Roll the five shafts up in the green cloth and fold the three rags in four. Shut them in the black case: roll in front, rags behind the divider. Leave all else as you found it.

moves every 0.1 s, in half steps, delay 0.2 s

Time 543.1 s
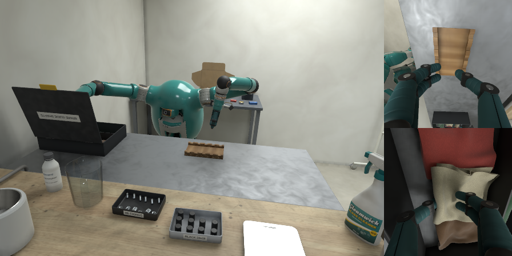C520 R347644569503599516517484597029t500476646i512522647m488523646e351582634 L529613567483598503483500402026t500522645i512479647m488479646e589568620

hold
R499496496490500500500
R498492491480500503500
R497490490475500504500
R499492486474502505500
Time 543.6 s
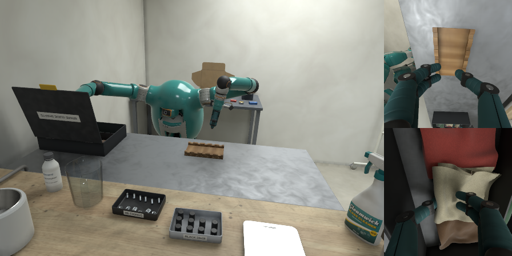C520 R347643568502599511517489598030t500476646i512523647m488523646e349581637 L529613567483598503483500402026t500522645i512479647m488479646e589568620

R499490486475502504500
R499490488477500503500
R497488490478500502500
R499488488480500503500
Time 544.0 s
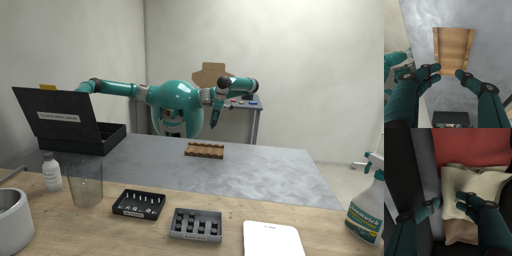C520 R346642564498600493517507598030t500476646i512523647m488523646e345579644 L529613567483598503483500402026t500522645i512479647m488479646e589568620

R499488488482500504500
R498486491487500503500
R499484496491500502500
R499480498
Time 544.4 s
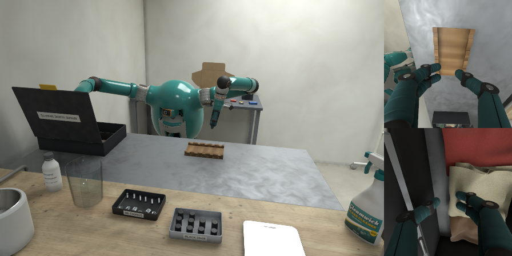C520 R346639562496598479517521596030t500476646i512523647m488523646e342578649 L529613567483598503483500402026t500522645i512479647m488479646e589568620

R500474503
R501470504
R501466507
R500462510
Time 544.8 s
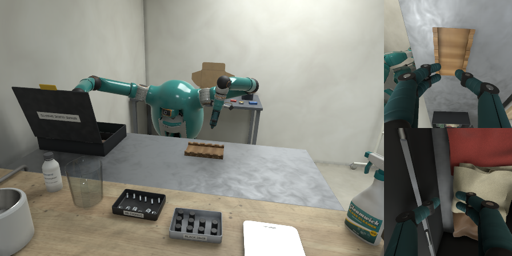C520 R346634562496597476517524596030t500476646i512523647m488523646e342577650 L529613567483598503483500402026t500522645i512479647m488479646e589568620

R503458513502500499500
R504452518
R503448523504500499500
R505446526509500498500
